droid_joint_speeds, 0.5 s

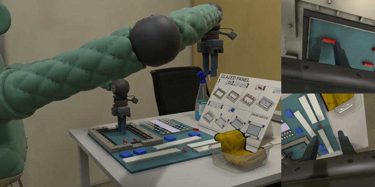R joints 114 37 -98 87 -72 98 -129, 844 -189 334, 0 0 -100, -3 -100 0, 46. L joints 100 56 -107 127 88 -80 -102, 608 221 29, 0 0 -100, 13 -99 0, 29. Torso joints 489. Camera 233 -1225 476, 31 94 -18, 95 -32 -3

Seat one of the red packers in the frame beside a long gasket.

[0.00, 0.00, 0.00, 0.00, 0.00, 0.00, 0.00, 0.58, 0.07, 0.01, 0.08, -0.05, 0.12, -0.09, -0.07, 0.79, 0.000]
